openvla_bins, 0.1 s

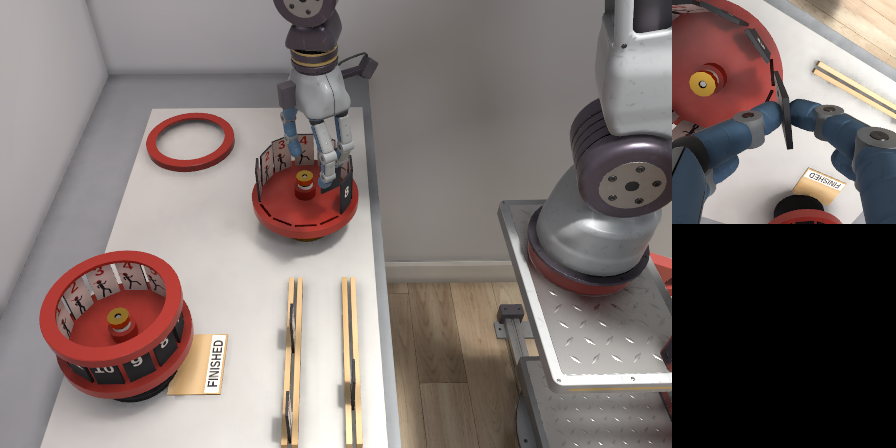R -22 -94 883, 3 73 68, 51 58 -64, 1, tips 18 -7 146, 18 10 147, -18 41 147, -18 -41 146. Base. Camera 807, 0 -70 -72

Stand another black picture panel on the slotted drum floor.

127 136 138 127 129 128 0 128 128 128 128 128 128 128 128 128 128 128 128 128 128 128
